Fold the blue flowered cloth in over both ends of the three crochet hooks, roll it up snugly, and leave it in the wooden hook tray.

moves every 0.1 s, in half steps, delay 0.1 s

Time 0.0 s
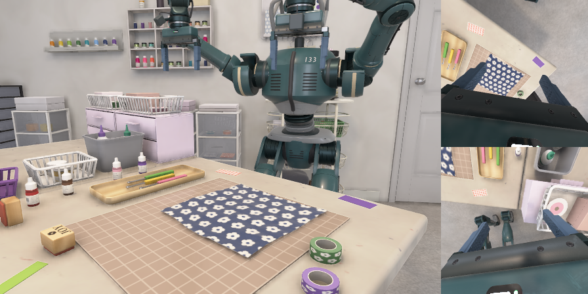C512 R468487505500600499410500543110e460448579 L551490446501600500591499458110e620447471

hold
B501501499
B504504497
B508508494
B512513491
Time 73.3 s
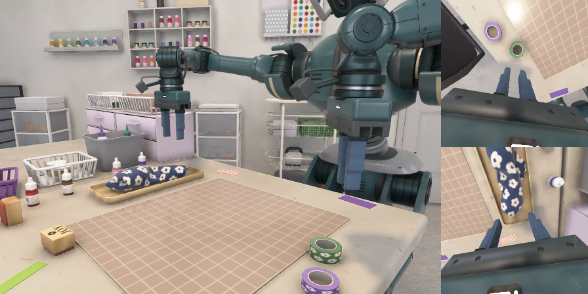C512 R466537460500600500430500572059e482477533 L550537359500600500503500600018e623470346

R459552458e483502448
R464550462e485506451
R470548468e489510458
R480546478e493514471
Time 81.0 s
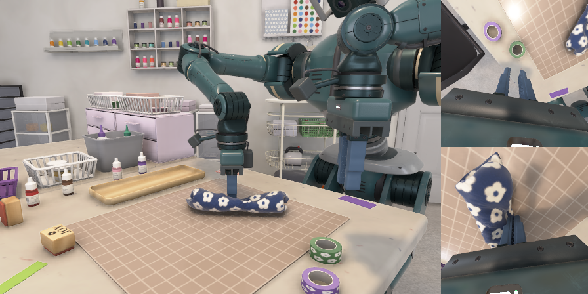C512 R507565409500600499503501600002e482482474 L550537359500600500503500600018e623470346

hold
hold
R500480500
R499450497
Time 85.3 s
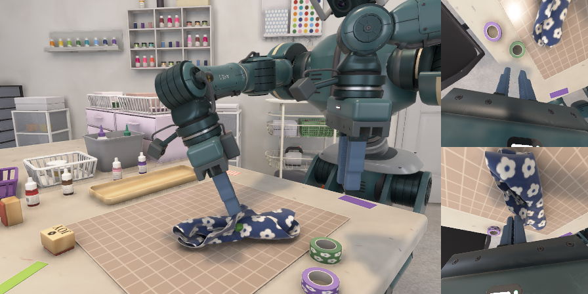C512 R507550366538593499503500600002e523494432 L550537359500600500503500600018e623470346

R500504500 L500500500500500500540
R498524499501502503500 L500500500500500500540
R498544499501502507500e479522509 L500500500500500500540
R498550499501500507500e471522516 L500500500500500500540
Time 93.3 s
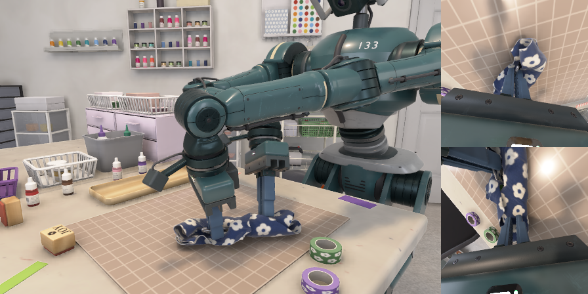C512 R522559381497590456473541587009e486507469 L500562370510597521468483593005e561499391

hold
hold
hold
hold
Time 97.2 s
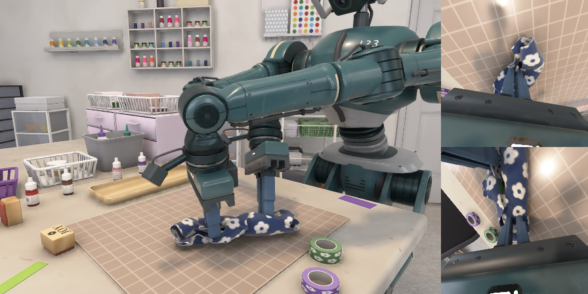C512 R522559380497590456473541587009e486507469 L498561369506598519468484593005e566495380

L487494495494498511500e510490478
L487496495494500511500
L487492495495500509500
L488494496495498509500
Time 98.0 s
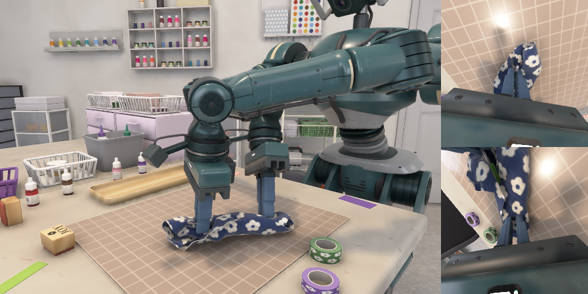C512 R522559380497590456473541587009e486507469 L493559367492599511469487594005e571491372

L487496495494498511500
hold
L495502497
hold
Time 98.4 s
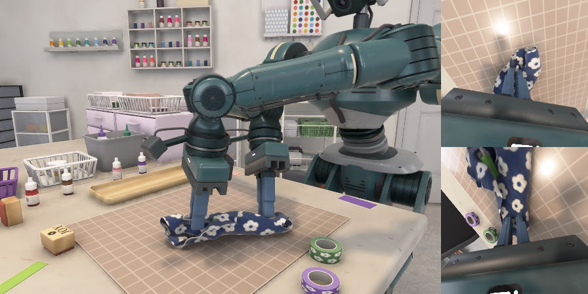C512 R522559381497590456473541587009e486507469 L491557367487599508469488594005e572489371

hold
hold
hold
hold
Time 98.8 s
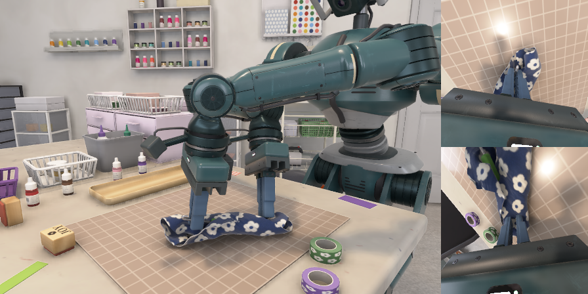C512 R522559381497590456473541587009e486507469 L491557367487599508469488594005e572489371

hold
hold
hold
hold
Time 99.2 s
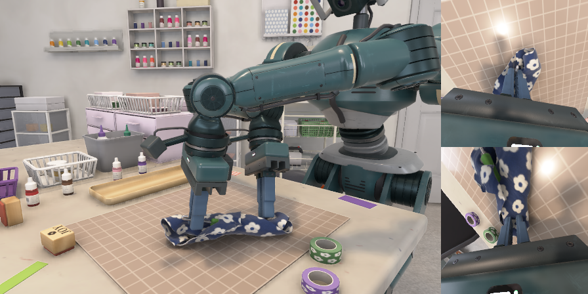C512 R522559381497590456473541587010e486507469 L491557367487599508469488594005e572489371

hold
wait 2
R496494495509502512540
R489486492517502523540
R488482489520502527540
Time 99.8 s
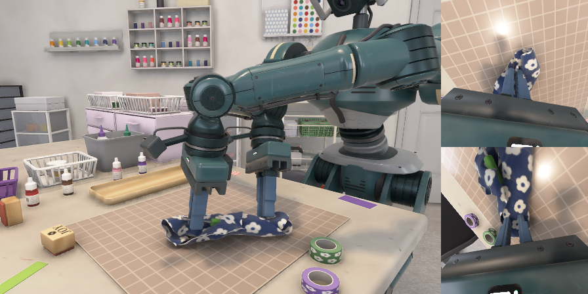C512 R521558380491592461471535589020e487506467 L491557367486599508469488594005e572489371

R487480491522504528540
R487478491522504528540 L500504500
R490478490522502528540
R490480490520502527539
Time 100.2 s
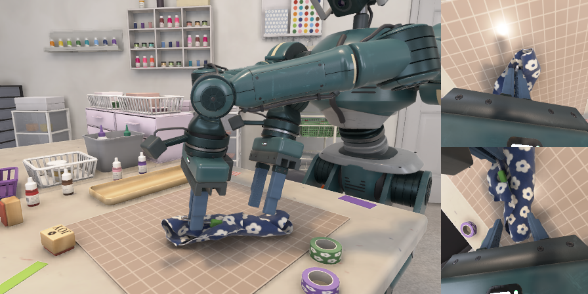C512 R519554378472593476468514594056e493499455 L491557366486599507469488594005e572489371

R490482493516502525500
R493488496510502515500
hold
hold
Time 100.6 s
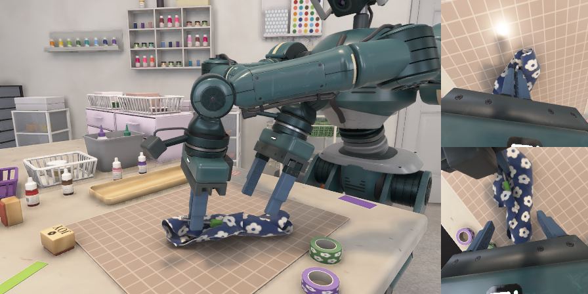C512 R517550376458590486469500595090e500494447 L491557366486599508469488594005e572489371

hold
hold
hold
hold
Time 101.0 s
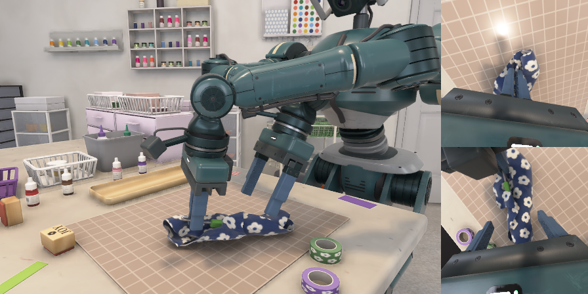C512 R517551376458590486469500595090e500493447 L491557366486599508469489594005e572489371

hold
hold
hold
hold
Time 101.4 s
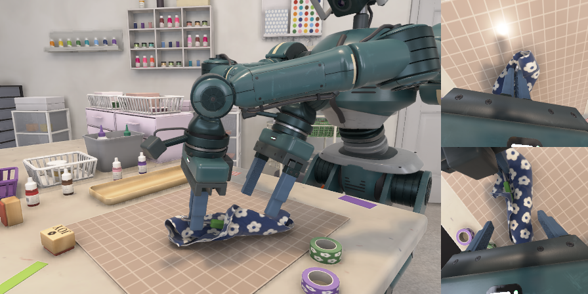C512 R517551376458590486469500595090e500493447 L491557366486599508469489594005e572489371

hold
hold
hold
hold
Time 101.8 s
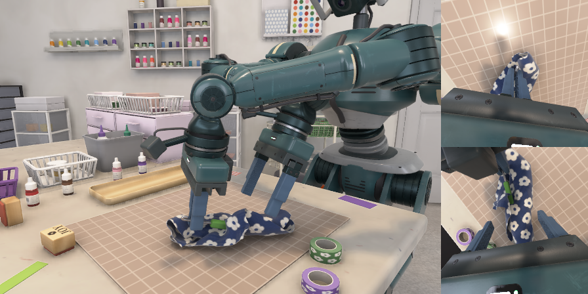C512 R517551376458590486469500595090e500494447 L491557366486599508469488594005e572489371

hold
hold
hold
hold
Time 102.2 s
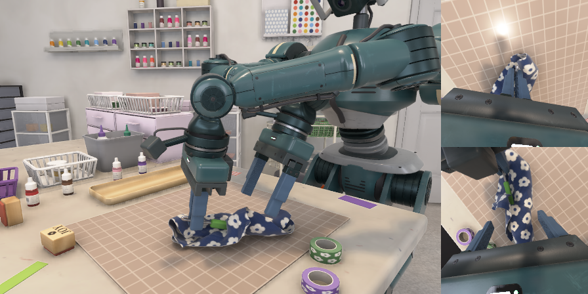C512 R517551376458590486469500595090e500494447 L491557366486599508469488594005e572489371

hold
hold
hold
hold
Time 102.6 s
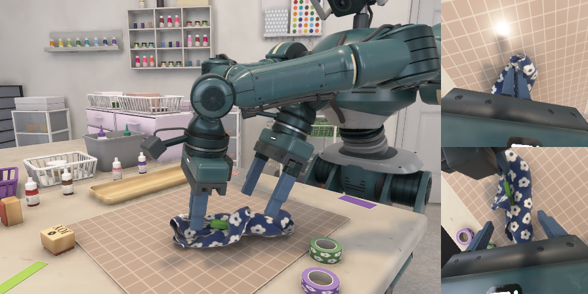C512 R517551376458590486469500595090e500493447 L491557366486599508469488594005e572489371

hold
hold
hold
hold
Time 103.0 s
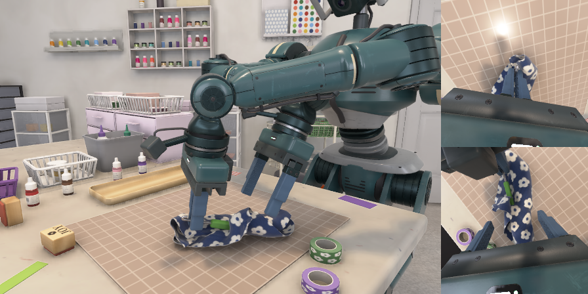C512 R517551376458590486469500595090e500493447 L491557366486599508469488594005e572489371

hold
hold
hold
hold
hold
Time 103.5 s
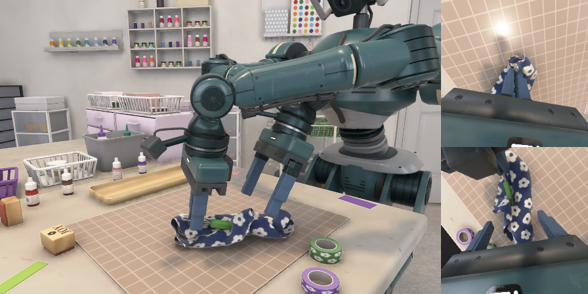C512 R517551376458590486469500595090e500493447 L491557366486599508469488594005e572489371

hold
hold
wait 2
R503502499501500498468
R519506494504500488500
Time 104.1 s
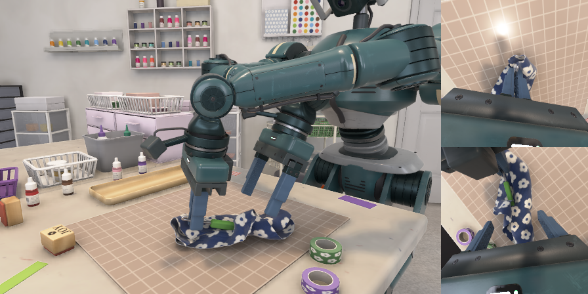C512 R517551376458590486469500595090e500493447 L491557367486599508469488594005e572489371

R530508491506500480500
R522504494506500485500
R505502498
hold
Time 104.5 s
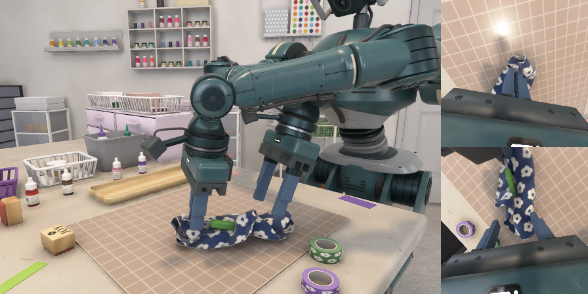C512 R521552375468594490469500595059e502495446 L491557366486599508469488594005e572489371

hold
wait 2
R506504501500500500460 L498504499
R513508500500500500460 L496504498
R518512501500500500460 L495502497
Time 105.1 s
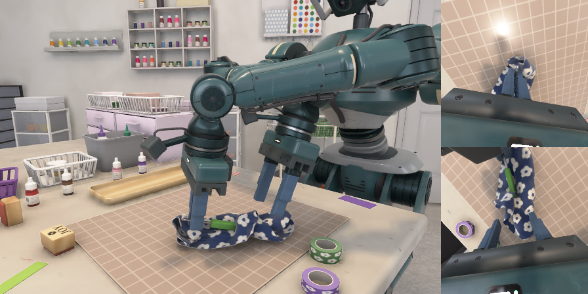C512 R522552375468594490469500595053e502495446 L491557366486599508469489594005e572490371

R518512501500500500460 L495502497
R518512501500500500465 L494504499
R518512501
R515512501 L496502500497502501500
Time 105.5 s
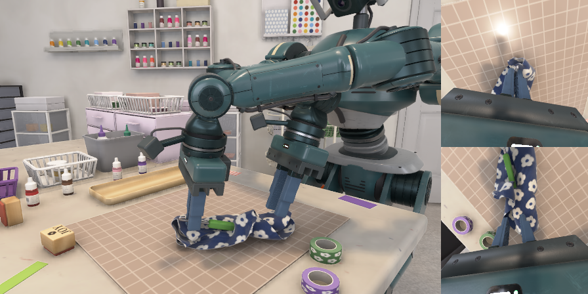C512 R526555375468594490469500595017e503497444 L490557366486599508469488594005e571490373

R515510501 L495502497
R518510501 L495502497499500502500
R518512501 L495502497
R516512500
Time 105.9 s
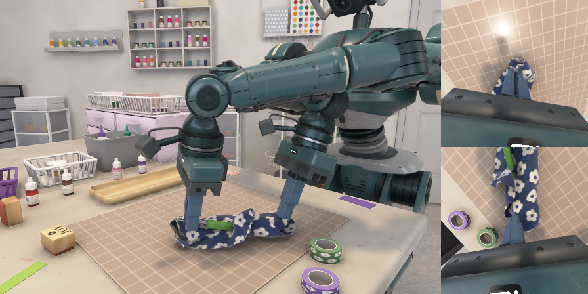C512 R529557376468594490469500595000e505498443 L489557366486599507469489595005e570490374

R513510500 L496502500
R509506500
hold
hold
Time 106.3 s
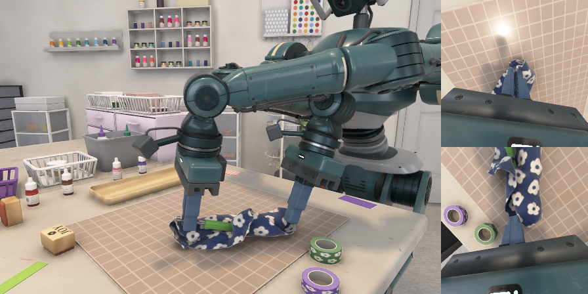C512 R532559376468594490469500595000e507499442 L488557366486599507469489595005e569491375

hold
hold
hold
hold
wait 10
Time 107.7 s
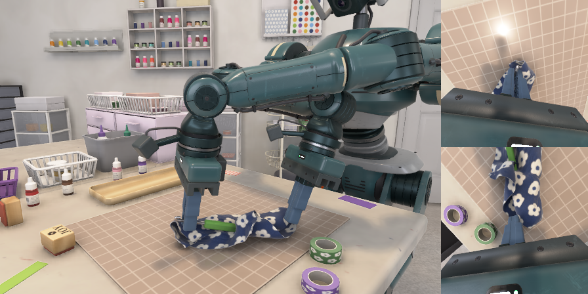C512 R532559376468594490469500595000e507499442 L488557366486599507469489595005e569491375

hold
hold
hold
hold
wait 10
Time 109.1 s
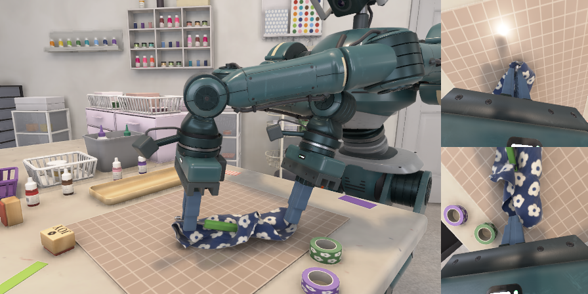C512 R532559376468594490469500595000e507499442 L488557366486599507470489595005e569491375

hold
hold
hold
hold
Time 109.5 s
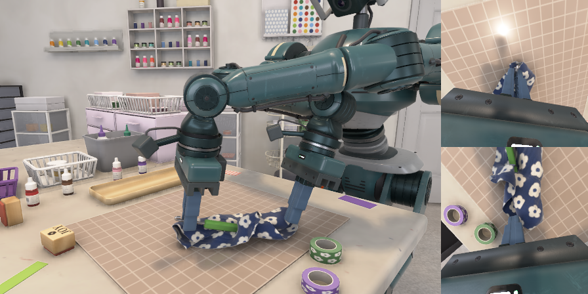C512 R532559376468594490469500595000e507499442 L488557366486599507470489595005e569491375

hold
hold
R500502500
R499508502
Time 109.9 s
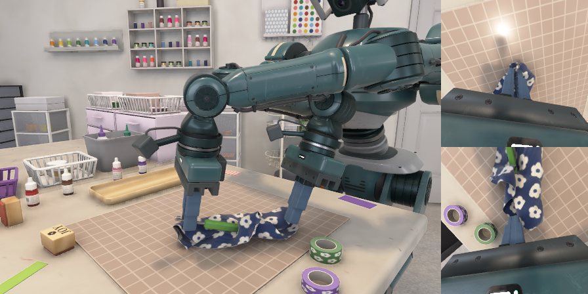C512 R532559376468594490469500595000e507499442 L488557366486599507470489595005e569491375

R497514501
R497514501
R497514501
R496516503
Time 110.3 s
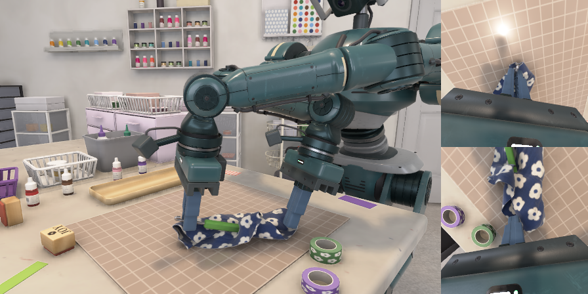C512 R532562376468594490469500595000e507500442 L488557366486599507470489595005e569491375

R496516503
hold
hold
hold
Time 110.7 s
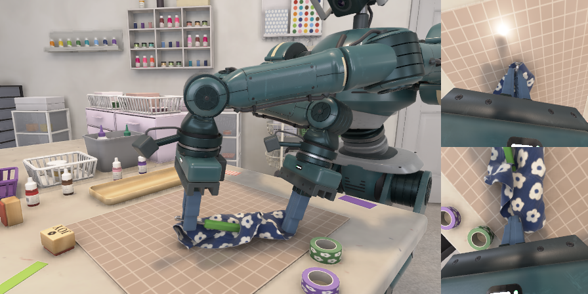C512 R531564376468594490469500595000e506502443 L488557366486599507470489595005e569491375

L492496498497500505500
L485490494496500512500
L483486493495500513500
L482486495495500513500
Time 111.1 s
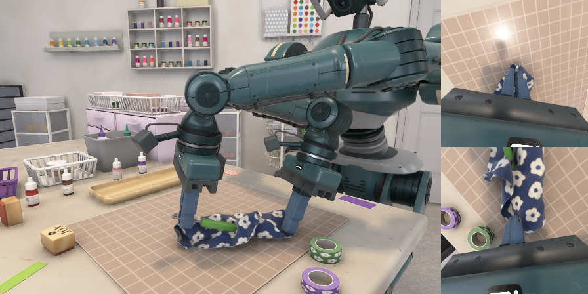C512 R531564376468594490469500595000e506502443 L487555365481598505470489595005e570490374

L482486495497500514500
L483486493498500512500
L488490496
hold
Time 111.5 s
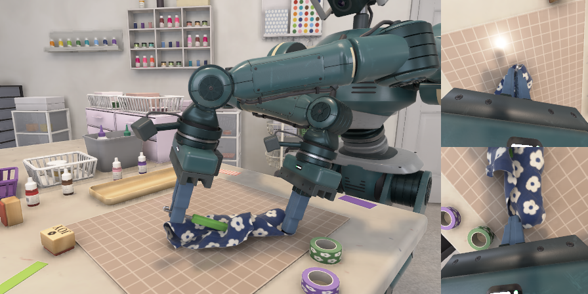C512 R531564376468594490469500595000e506502443 L483552364473596503471489595005e572488372

hold
hold
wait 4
L498500499499500502500
R500504500 L491496495497500505500
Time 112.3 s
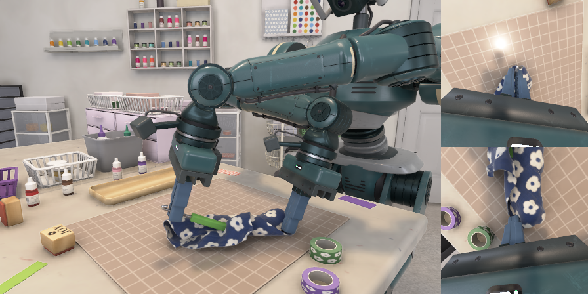C512 R531564376468594490469500595000e506502443 L483552364473596503471489595005e572488372

L483490493496500507500
L479488493497500510500
L476488494496500512500
R502504501 L475488491496498512500
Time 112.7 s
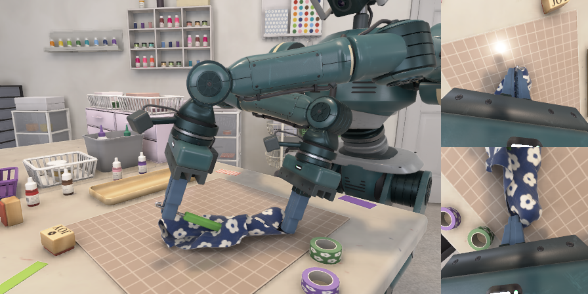C512 R531564376467594490469500595000e506502443 L480550363468595501472490595005e571488372

L474488493498498512500
L474488493498500512500
L479488493496500512500
L487492495
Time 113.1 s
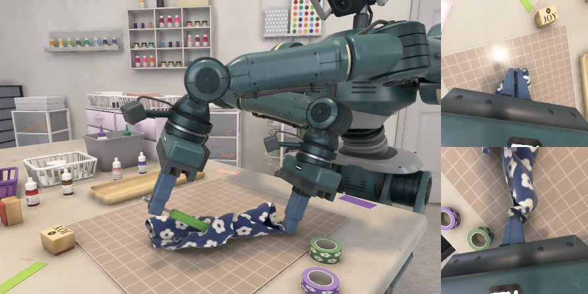C512 R531564376467594490469500595000e506502443 L475548361461592499472489595005e570488373

hold
L500502500
hold
hold
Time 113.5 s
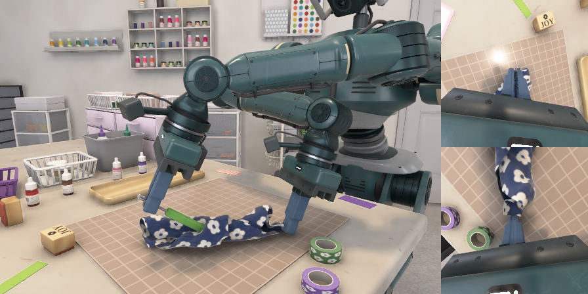C512 R531564376468594490469500595000e506502443 L474547361459591498472490596005e570488374

hold
hold
R494478499499500502540
R486458497497500505540
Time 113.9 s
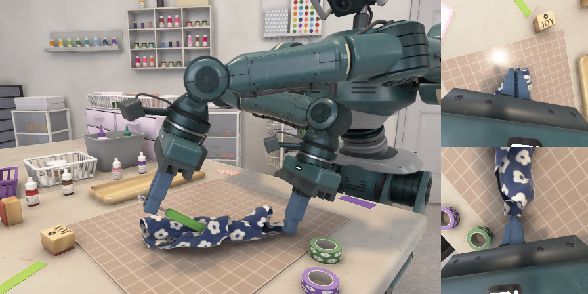C512 R531564377468594490469500595000e506502443 L474547361459591498472490596005e570488374

R472452496497500505540
R460460494498500504540
R450474491499500502540
R445486488500500500540
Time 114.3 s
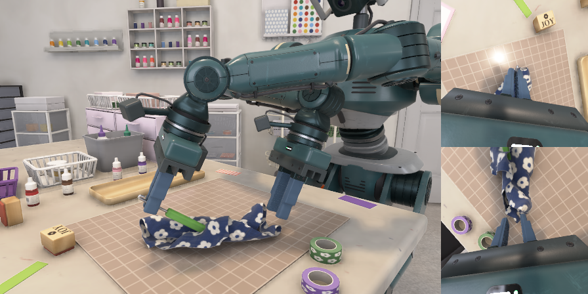C512 R524555375465593488469501595029e503496444 L474547361459591498472490596005e570488374

R449494489500500500537
R457496491
R475496496
hold
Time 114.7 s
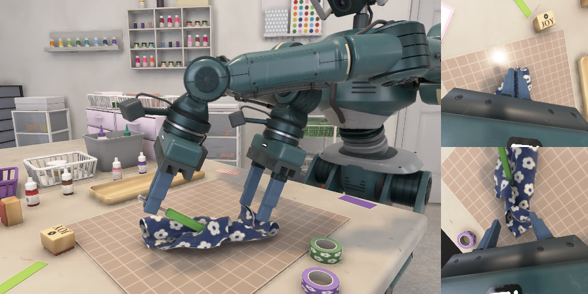C512 R514553373465593488469500595065e500495447 L474547361459591498472490596005e570488374

R501500498
hold
R499500497498500499496
R489496487487500495500
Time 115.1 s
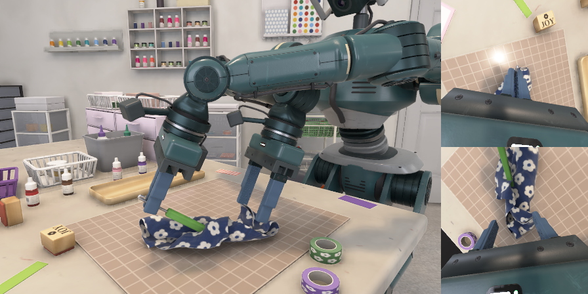C512 R514553373465593488469501595070e500494447 L474547361459591498472490596005e570488374

R479496475477500492500
R475506475479500493500
R478516481484500496500
R482524491
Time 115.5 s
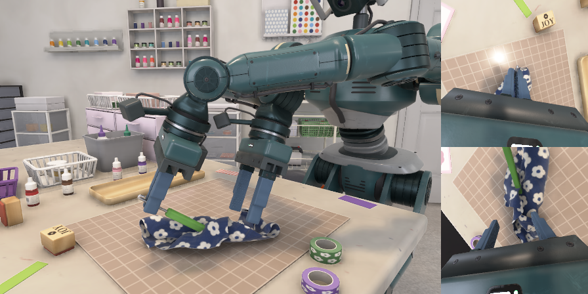C512 R509553368469592475469515594066e497496450 L474547361459591498472490596005e570488374

R486528497496500498478
R492518498
R498508499500500500460
R500502500502500501466
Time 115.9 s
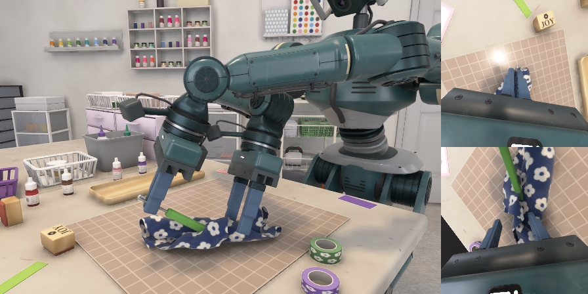C512 R507558367470591472469518593050e496499452 L474547361459591498472490596005e570488374

R500502500
hold
hold
R500500500500500500490
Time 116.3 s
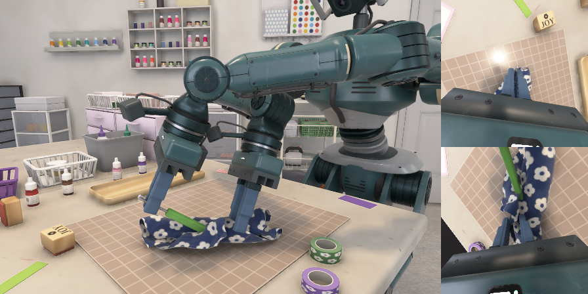C512 R507558367470591473469517594020e496499452 L474547361459591498472490596005e570488374

R500500500500500500490
R500500500500500500494
R500500500500500500495
R500500500500500500495
